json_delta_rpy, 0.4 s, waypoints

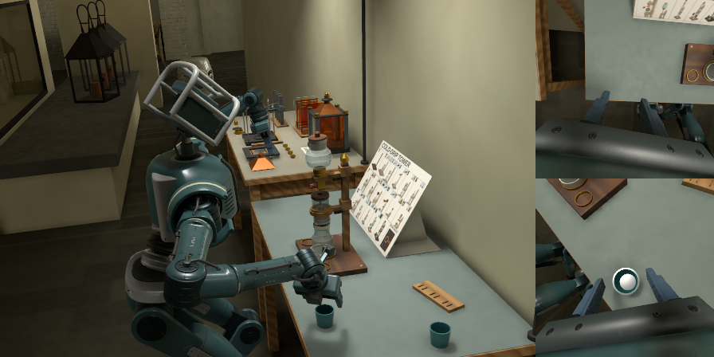R 340 -343 76, 28 49 -82, 87 -49 0, 72. L 332 403 269, 25 -3 -97, -16 -99 -1, 52. Base. Camera 49 -1575 897, 12 93 -35, 99 -16 -7

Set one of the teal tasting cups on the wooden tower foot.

{"right": {"position": {"x": 0.1, "y": 1.5, "z": -32.7}, "rotation": {"roll": 0.6, "pitch": -0.1, "yaw": -0.1}}, "left": {"position": {"x": 0.1, "y": -0.1, "z": 0.1}}}
